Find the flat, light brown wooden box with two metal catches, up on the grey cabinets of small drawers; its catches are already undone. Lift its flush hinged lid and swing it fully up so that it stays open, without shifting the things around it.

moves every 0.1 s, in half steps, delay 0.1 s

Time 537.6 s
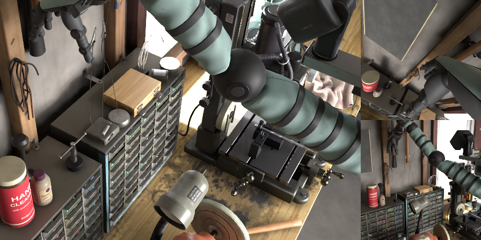C545 R460648438500600500413500550096t515488623i526605624m505606625r484606622l460602603e541652431

hold
B495500500
B482500500
B466500500
B455500500
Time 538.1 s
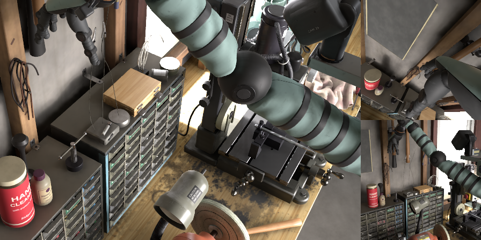C545 R466648434500600500413500550096t515488623i526605624m505606625r484606622l460602603e547652428

B452500500
B456500500
B468500500
B485500500
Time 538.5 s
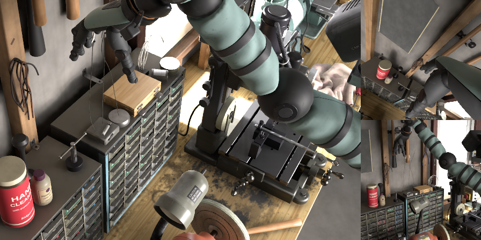C545 R481648426500600500413500550096t515488623i526605624m505606625r484606622l460602603e560652420

hold
hold
hold
hold
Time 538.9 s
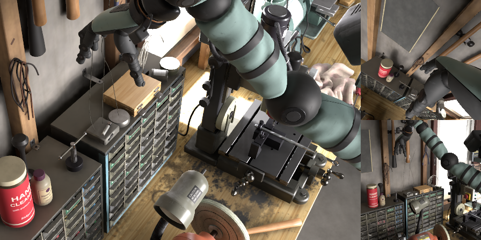C545 R483648425500600500413500550096t515488623i526605624m505606625r484606622l460602603e564653418

hold
R494510520503498505500t500501500i500499500m500499500r500499500l500499500
R486520542506498510500t500504501i500496501m500495500r500496500l501497502
R486534561510498512500t500507501i499493501m500492500r501492500l501495503
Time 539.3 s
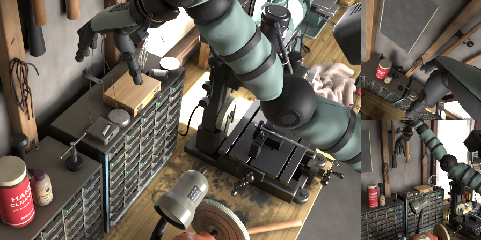C545 R481650429496600502413496549096t515490623i526604625m505605625r484605622l461601604e561659421

R491542572513496518500t500509501i499491501m500490500r501490500l502493504
R500554575516496521500t500511500i499490500m500490500r501490500l502493503
R512556572514498522500t500511500i499490500m500489500r501490500l502493503
R525560569514498522500t500511500i499490500m500489500r501490500l502492502
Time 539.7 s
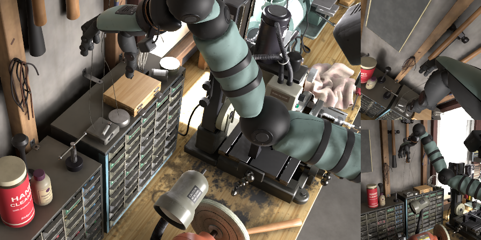C545 R480660445481597512414478546074t515502624i525591626m505592625r485592622l462592608e557684430

R537564566517500523500t500507500i499490500m500489500r501489500l502491502
R547566560517500523500t500506500i500496500m500495500r500495500
R556566555515500524500t500504500i500497500m500496500r500496500l501496500
R561568552513500525500t500501500i500499500m500499500r500498500l501497500
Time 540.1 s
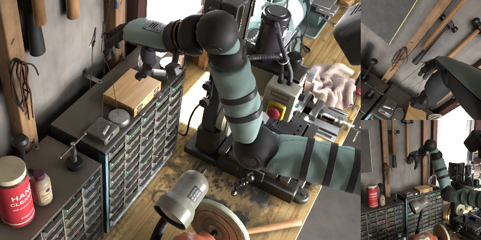C545 R490674460464590523420457541057t515511624i524583626m505582625r486583622l464583610e561714439

R562570546512500523500t500511499i499493499m500496499
R563572541513500520500t500501500i500499500m500499500l500500499
R561574537513498520500t500507500i500496500m500497500
R560580535511498521500t500497500i500502500m500501500
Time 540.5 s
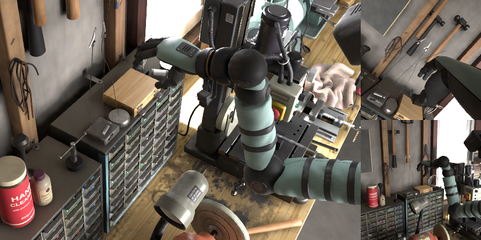C545 R501688468451582531427442537049t515516624i523579625m505580625r486581622l465581609e571735442

R553584533511498521500m500501500
R547590530511498521500l500499501
R540594527510498520500
R531596523510500520500
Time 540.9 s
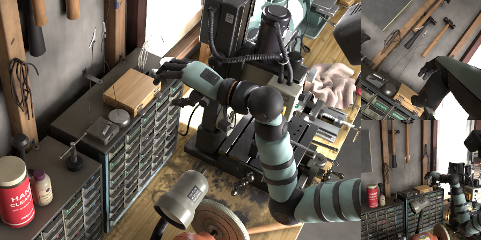C545 R512706475438569536437428530051t515514624i524580625m505580625r486581622l465581609e591762440

R522600519508500521500
R510602512507502522500
R502598511506504520500
R496582505506506517500
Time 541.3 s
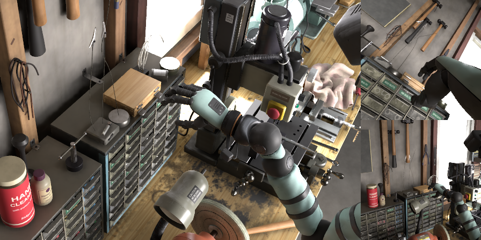C545 R515730479427556541451417526052t515514624i524580625m505580625r486581622l465580610e619782425

R496558500505506511500
R494532499503502508500
hold
hold
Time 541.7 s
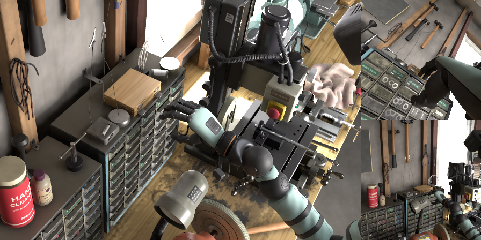C545 R515739479425550544457413525052t515514624i524580625m505580625r486581622l465580610e625784420

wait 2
R500500500
Ri500501500
Rt518504501i501511500m500506501r500501500
Rt543530493i503532494m500525502r499514500l499505499
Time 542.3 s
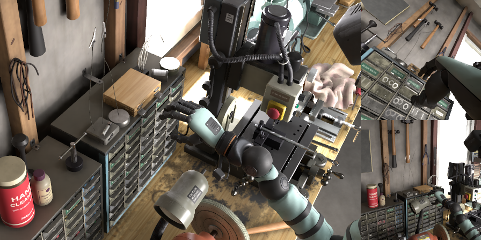C545 R515738479425550543457413525052t516514624i524581625m505581625r486581622l465580610e625784420

Rt552553477i505552480m500548495r497537495l496517495
Rt533569460i505547474m500555484r496545488l494528488
Rt497564458i503527481m500545476r495546477l493532481
Rt486539473i501511490m500524482l495522483
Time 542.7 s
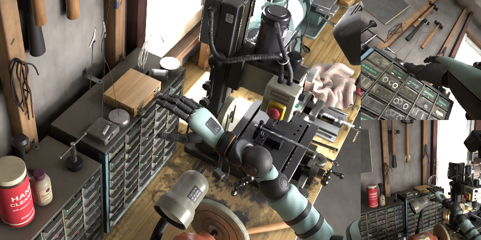C545 R515738479425550543457413525047t574574594i529636605m505636617r482623615l460603602e625784420

Rt488516489i501504495r499512490
Rt495501501i500498502m500491508r500501499
Rt494492511i499488511m500446523r503469519l502491507
Rt487485516i497475520m500401500r508416511l510454517
